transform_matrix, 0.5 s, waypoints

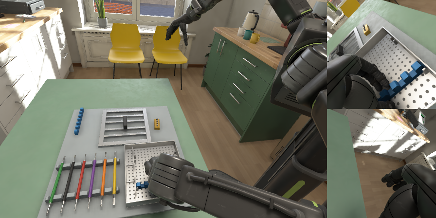R 545 -12 261, 0 0 -100, 100 0 0, 81, tips 13 -10 103, 18 89 104, 3 90 105, -11 90 102, -24 88 86. L 282 460 26, -2 2 -100, -70 71 3, 23, tips 12 -21 105, 20 -55 105, 5 -57 105, -8 -34 52, -18 -33 47. Base. Camera 170 693 481, 39 -69 -61, -83 -55 9
right matrix: 0.000 1.000 -0.002 0.545 1.000 0.000 -0.002 -0.012 -0.002 -0.002 -1.000 0.261; gripper: 0.081; thumb: 0.013 -0.010 0.103; index: 0.018 0.089 0.104; middle: 0.003 0.090 0.105; ring: -0.011 0.090 0.102; little: -0.024 0.088 0.086
left matrix: -0.711 -0.703 -0.025 0.282 -0.703 0.711 0.018 0.460 0.005 0.030 -1.000 0.026; gripper: 0.023; thumb: 0.012 -0.021 0.105; index: 0.020 -0.055 0.105; middle: 0.005 -0.057 0.105; ring: -0.008 -0.034 0.052; little: -0.018 -0.033 0.047
base: 0.000 0.000 0.000

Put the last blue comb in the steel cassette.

left matrix: -0.616 -0.787 -0.029 0.315 -0.788 0.616 0.005 0.458 0.014 0.026 -1.000 0.060; gripper: 0.020; thumb: 0.012 -0.023 0.104; middle: 0.005 -0.056 0.105; ring: -0.008 -0.034 0.055; little: -0.018 -0.033 0.049
